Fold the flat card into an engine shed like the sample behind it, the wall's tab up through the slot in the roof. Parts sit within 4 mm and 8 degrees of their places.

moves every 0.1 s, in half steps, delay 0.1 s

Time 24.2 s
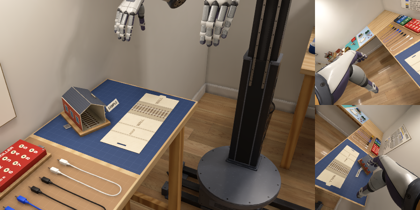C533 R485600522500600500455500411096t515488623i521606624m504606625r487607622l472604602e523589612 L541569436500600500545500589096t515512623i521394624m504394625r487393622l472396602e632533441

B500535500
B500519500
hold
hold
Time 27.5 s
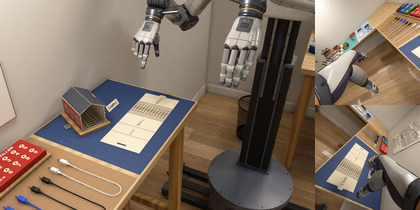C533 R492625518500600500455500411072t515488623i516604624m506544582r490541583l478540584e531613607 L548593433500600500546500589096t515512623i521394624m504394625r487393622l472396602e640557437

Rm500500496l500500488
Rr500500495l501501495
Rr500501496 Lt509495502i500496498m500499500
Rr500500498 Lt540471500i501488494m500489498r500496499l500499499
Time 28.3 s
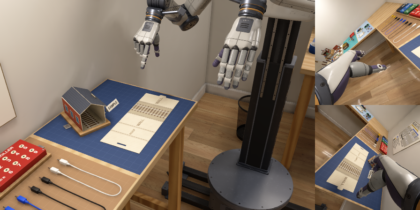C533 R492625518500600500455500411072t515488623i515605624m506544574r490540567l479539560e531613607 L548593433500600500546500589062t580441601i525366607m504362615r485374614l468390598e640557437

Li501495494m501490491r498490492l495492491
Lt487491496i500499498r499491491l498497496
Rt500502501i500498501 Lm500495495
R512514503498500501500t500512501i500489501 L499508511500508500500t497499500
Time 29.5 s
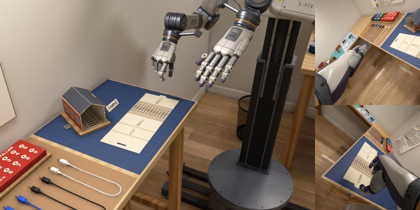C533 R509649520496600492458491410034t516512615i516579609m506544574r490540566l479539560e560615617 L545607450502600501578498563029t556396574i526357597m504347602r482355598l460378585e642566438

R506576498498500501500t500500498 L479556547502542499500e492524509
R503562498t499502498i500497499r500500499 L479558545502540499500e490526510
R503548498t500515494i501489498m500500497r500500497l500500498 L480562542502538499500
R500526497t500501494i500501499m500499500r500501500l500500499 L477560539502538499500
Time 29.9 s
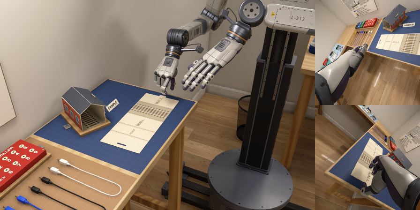C533 R510663520496599491458490410029t516516612i516576608m506544574r490540566l479539560e564617616 L541618460505600501592495538029t556396574i526357597m504347602r482355598l460378585e640570440

R499510498m500500501r500500501l500500501 L476560534502536499500
Rl500500501 L475562533502534499500
R500500500 L475564530502532499500
L476564527502532499500
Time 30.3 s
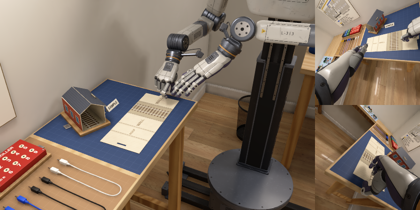C533 R510666519496599491458490410030t516516607i516578607m506544575r490540566l479539560e564617616 L536631467506600501599494514029t556396574i526357597m504347602r482355598l460378585e635576444

L476564524500530500500
L476564522500528500500e472518522
L478564520499528498500
L477566516499526498500
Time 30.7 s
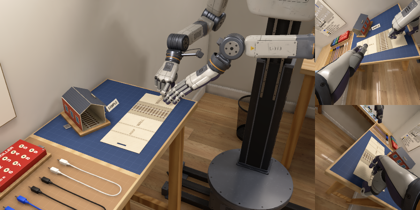C533 R510666519496599491458490410031t516516607i516578607m506544575r490540566l479539560e564616616 L531644472507600500599493493029t556396574i526357597m504347602r482355598l460378585e629580449

L478568515500524500500
L480568513500522500500e475548543
L483570511499520498500e475548546
L485562510500516500500
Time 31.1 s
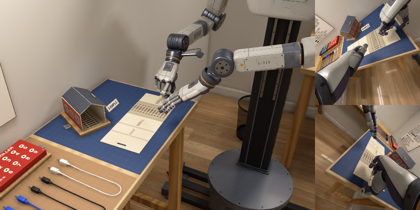C533 R510666519496599491458490410031t516516607i516578607m506544575r490540566l479539560e564616616 L527657475508600498597492476029t556396574i526357597m504347602r482355598l460377585e624588457

L488548504500512500500
L494528502
hold
hold
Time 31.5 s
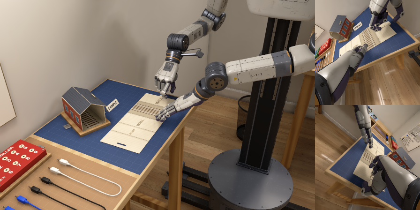C533 R510666519496599491458490410031t516516607i516578607m506544575r490540566l479539560e564617616 L525666476509600498595491470029t556396574i526357597m504347602r482355598l460378585e621591461

hold
hold
R499502498 L500502500
R499506498 L500506500
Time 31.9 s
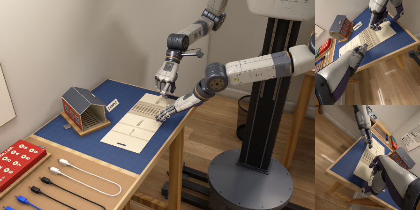C533 R510666519496599491458490410031t516516607i516578607m506544575r490540566l479539560e564617616 L525666476508600498595491470029t556396574i526357597m504347602r482355598l460377585e621591461

R498508497 L500510500
R499510496 L499512498
R499510496 L499512498
R498512497 L499508498
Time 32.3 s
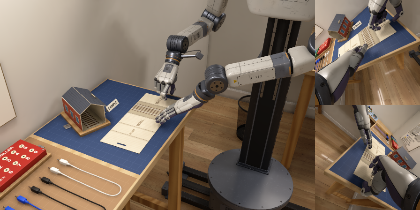C533 R510668519496599491458490410031t516516607i516578607m506544575r490540566l479539560e564617615 L525668475508600498595491470029t556396574i526357597m504347602r482355598l460378585e621592462

R498510497
R499510498
R500510500
R500510500
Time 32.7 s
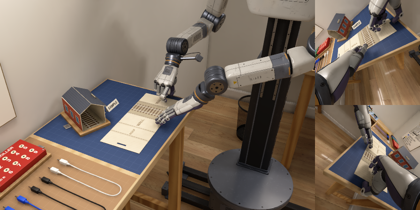C533 R509670518496599491458490410031t516516607i516578607m506544575r490540566l479539560e564618614 L525668475508600498595491470029t556396574i526357597m504347602r482355598l460378585e621592463

R500510500
R500510500
R500500500
hold
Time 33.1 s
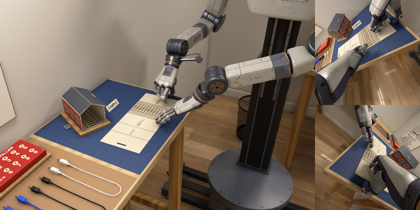C533 R509670518496599491458490410030t516516607i516578607m506544575r490540566l479539560e564618614 L525668475508600498595491470029t556396574i526357597m504347602r482355598l460377585e621592463

hold
hold
hold
hold
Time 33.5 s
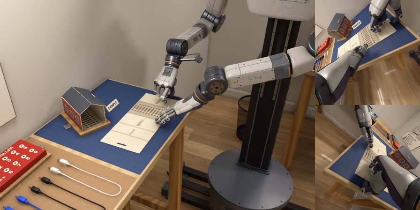C533 R509670518496599491458490410031t516516607i516578607m506544575r490540566l479539560e564618614 L525668475508600498595491470029t556396574i526357597m504347602r482355598l460378585e621592463

L500512500
L500522500
R499502498498498501500 L503532500500502500500
R498502497 L508532497
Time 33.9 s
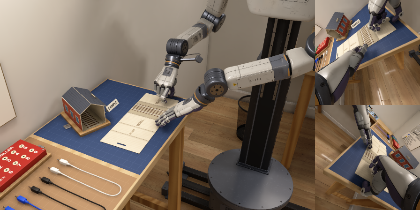C533 R509670518495599490458489410031t516516607i516578607m506544575r490540566l479539560e563618614 L525672475508600498595492469030t556396574i526357597m504344599r482355598l460377585e620594464

R496502495 L513540494
R495502491 L515546493m501504505
R493504488 L515542493m501504506r500502502
R490504485 Lm501509512
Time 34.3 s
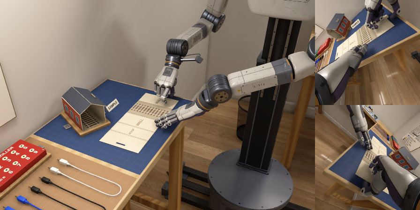C533 R509670517495599490459489410031t516516607i516578607m506544575r490540566l479539560e563618613 L526675475501600499595498469035t556396574i527352591m504339591r483351592l460377585e623597465

R489504486 Li500503504m501509512
R491504489 Li500504506r500507508
R494504492 Li500505506r500508509
R494504492 Li500506508m501513516r500508510
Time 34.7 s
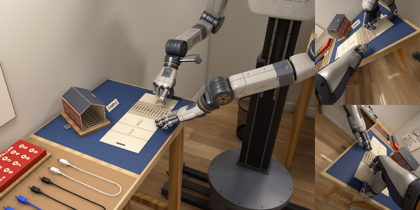C533 R508670516495599490459489410032t516514607i516578607m506544575r490540566l479539560e562619612 L526675475500600499595499469035t556396574i527352591m504339592r482351592l460377585e623597465

Li500509510m501514517r500509511
Rt499502500 Li501508509m501516518
Li501508510m501517519
R492504493 Li501508509m502518519r500509510
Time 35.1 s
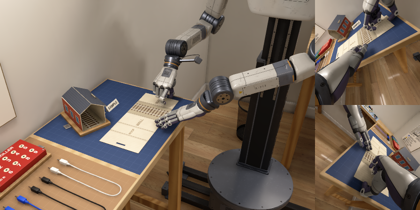C533 R508670516495599490458489410032t516514608i516578607m506544575r490540566l479539560e562619612 L525675475500600499595500469033t556396574i527354594m504341595r482353595l460377585e623597465

R489506493t499503499 L512530496i501509509m502519519
R487502493 Li501506507m502519520r500509510
R488496492t498503499 Li501508508m502519519
R491488489499500498500 L513534494m502520519
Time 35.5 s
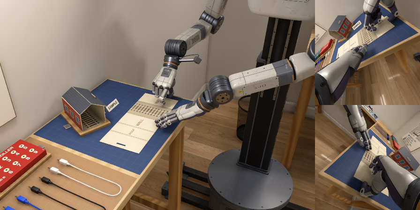C533 R507670516495599491458490410032t516514608i516578607m506544575r490540566l479539560e561619611 L525674475499600499595501469031t556396574i527356597m504343598r482355597l460377585e623597465

R493480488t498503499 Li501507507m502519518
R492474486t499504498 Lm502519518r500507507
R490472485t499504498
R488468479 Lr500506506
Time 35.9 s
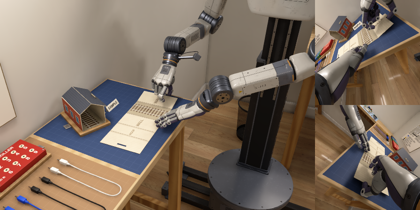C533 R507666515496599490458490410032t515514608i516578607m506544575r490540566l479539560e559619611 L525674475498600499595501470030t556396574i527357598m504345599r482356599l460377585e623597465

R485464471 Lm503519518
R480462459
R474466449t500504498 Lm503519519r501506505
R471476441 Li501505506m503520519
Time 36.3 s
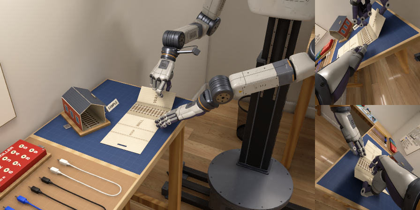C533 R504657510496599490458489410030t515516607i516578607m506544575r490540566l479539560e555621607 L525674475498600499595501470030t556396574i527357598m503344599r482356599l460377585e623597465

R468490434 Lm503522520r501505505
R466506432498500501500 Lr501506506
R466516432497500502500t500499500 Li501505505m504523521
R472526443492500503500e494516451 Lm503523521
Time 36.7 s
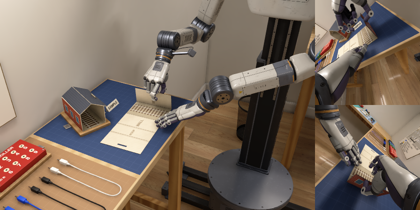C533 R499657497495599489459488410028t515518606i516578607m506544575r490540566l479539560e548624595 L525674475498600499595502469030t556396574i528357598m505345599r483357599l460377585e624597465

R478538453490500503500t501498500e507512464 Lm503524521
R483546465488500504500t501498500e511508478 Li499505504
R488548476491500505500e508504491 Lr499505505
R493540488t500498501 Li499504504m503525522
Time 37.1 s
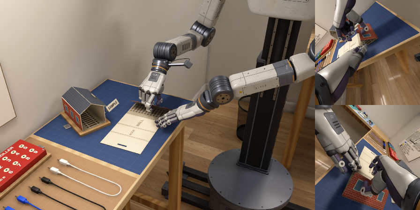C533 R495664490492598483459481411029t516517606i516578607m506544575r490540566l479539560e549626590 L525674475498600499595502470029t556396574i527358598m505345600r483357599l460377585e624597465

R495528494496500501500t500498501 Lm503526522
R496516495t500498500
Rt500498500 Lm503527522r499504505
Lm503527523
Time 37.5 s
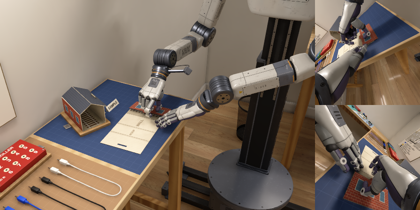C533 R495667489492598481459479411030t516516607i516578607m506544575r490540566l479539560e549626590 L525674475498600499595502470029t556396574i527358598m504345600r482357599l460377585e624597465

Lr500503504
Lm503528523r500502502
R497504500 Li499503503
R496496498502498499500 L515536496
R497484500503494500500 L513536497m503529523
R501466507506494498500 Lr499501502
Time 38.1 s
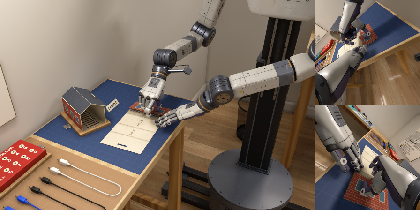C533 R495667489492598481460480411032t516515607i516578607m506544575r490540566l479539560e548626590 L525674475498600499595502469029t556396574i527358598m504345600r483356599l460377585e624597465

R505456516509496495500 Lm503530524r499501501
R508458527509498495500
R509466534509500495500 L515536496i500502503
R510476535509500495500t500501500 Lm503530523
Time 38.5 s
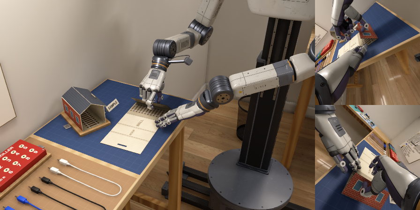C533 R497658493494599486462485409032t516514607i516578607m506544575r490540566l479539560e546624595 L524674475497600499595502470029t556396574i527359599m504346601r482357600l460377585e624597465

R509482531509500495500t501506499i501494501 Li500500501r500500499
R505482522512500496500t501513499i501488501
R500476510512500496500t501511499i501488500 Li499500500r500499498
R493474491512500496500t500506500i500500499 Li499500500r500499498
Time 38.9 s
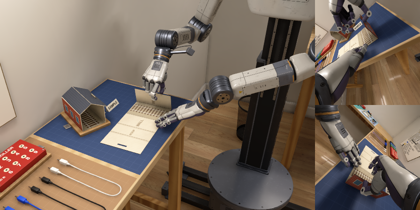C533 R500653500497600493461492408019t517523607i517570608m506544575r490540566l479539560e544623597 L524674475497600499595502469029t556396574i527358599m504346601r482357600l460377585e624597465

R485478471511500494500t500503499i501496498m500500498r500500498l500500499 Lr500499497
R473482447509500495500t500497500i500497500m500500499r500501500l501500500 Li500500499r500499497
R465488428508500497500t501500500r500501500 Li500500498r500499496
R460498412508500497500t501502500m500500501r500500501l500500501e459502400 Lr500498495
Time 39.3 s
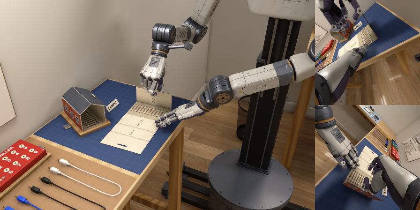C533 R497648494500600499461499408014t517526606i517566607m506544573r490540566l479539559e535623586 L524674475497600499595502470029t556396574i527358599m504346601r482357600l460377585e624597465

R457508404508500497500 Li500500498r500498494
R460518402508500497500t500506498i501493498m500500499r500500499l500500499 Lr500499498
R460526402506500498500t501512495i503487494m500500497r500500497l501500497 Li500500501r500499501
R458532403506500498500t500502500i500498500m500500501r500500499l501500500 Lr500499501
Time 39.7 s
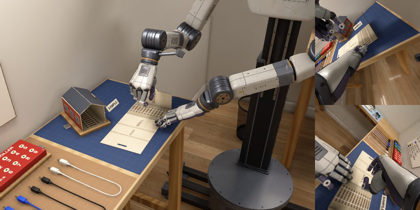C533 R489650475502600505461505408007t518531605i518561607m506544573r490540566l479539559e528622564 L524674475498600499595502470030t556396574i527357596m505345600r482355595l460377585e624597465

R457534401506500498500t500497502i499506502m500500502r500500501l500500501 Li500500501r500501502
R457540398506500498500
R459544400506500498500
R464550416504500499500 Lm502530524r500500501
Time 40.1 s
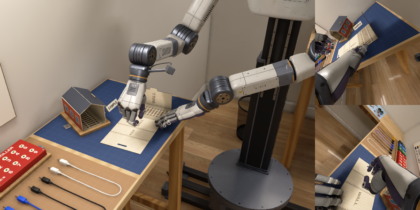C533 R481656456504599510462511408008t518531606i518564607m506544574r490540566l479539559e523615543 L525674475498600499595502470030t556396574i527357597m505345600r482355597l460377585e624597465

R470552430
R477558449
R481554464
R491546482t500499500
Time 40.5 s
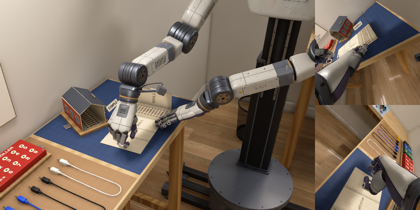C533 R475666443505599511462512408009t518530606i518564607m506544574r490540566l479539559e522607529 L525674475498600499595502470030t556396574i527357597m505345600r482355597l460377585e624597465

R496532495 Lr500501501
R501518507
R503510513 Lr500501500
R504504517
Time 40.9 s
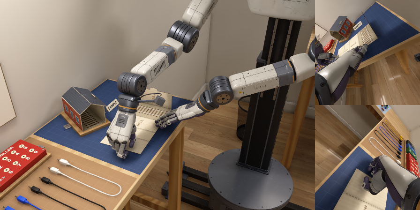C533 R475671443504599511462512408010t518529606i518564607m506544574r490540566l479539559e523608530 L525674475498600499595502470030t556396574i527357597m505345600r482355598l460377585e624597465

R505504519 Li500500499r500500499
R504504517 Lr500501500
R501504514 Lr500499500
R502508512 Lm501530524r500500501
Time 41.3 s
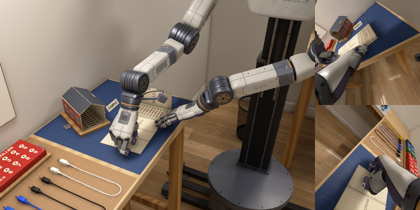C533 R477670446504599510462511408012t518529606i517568608m506544574r490540566l479539559e523611534 L525674475498600500595502470030t556396574i527357596m505345600r482356597l460377585e624597465

Ri500495499 Li500500501
Ri501493499
Ri501492498
Ri501491498
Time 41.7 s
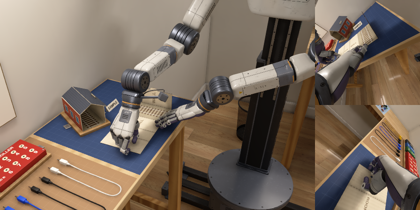C533 R477670447504599510462511408013t518529606i517570609m506544574r490540566l479539559e524611535 L525674475498600500595502469030t556396574i527356597m505345600r482355597l460377585e623597465

R498510507i501490497
R496510511i502489497
R496506514
R496496508i501496499
R497486500i500502501
